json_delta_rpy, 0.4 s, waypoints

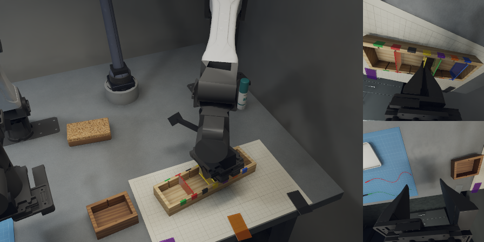R 397 -293 114, -1 5 -100, -5 100 5, 75. L 403 85 29, 15 4 -99, -16 99 1, 1. Camera 871 -176 656, -69 30 -66, 39 92 0

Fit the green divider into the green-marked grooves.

{"right": {"position": {"x": 0.0, "y": 0.1, "z": 0.0}}, "left": {"position": {"x": 0.6, "y": -0.4, "z": 3.8}, "rotation": {"roll": -0.3, "pitch": -0.5, "yaw": 0.0}, "grip": 0.27}}
